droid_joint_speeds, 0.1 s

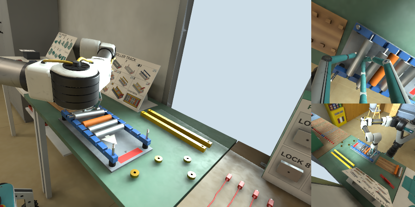R joints 92 48 -82 108 -90 97 -39, 476 -149 48, -2 0 -100, 15 -99 0, 16, tips 0 -33 199, 4 3 199, -4 3 199. Torso joints 281. Base. Camera 210 -890 453, 62 68 -38, 77 -62 16

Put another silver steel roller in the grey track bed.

[0.00, 0.00, 0.00, 0.00, 0.00, 0.00, 0.00, 0.88, 0.000, 0.000, 0.000, 0.000, 0.000, 0.000, 0.000, 0.000, 0.000, 0.000, 0.000, 0.000, 0.00]
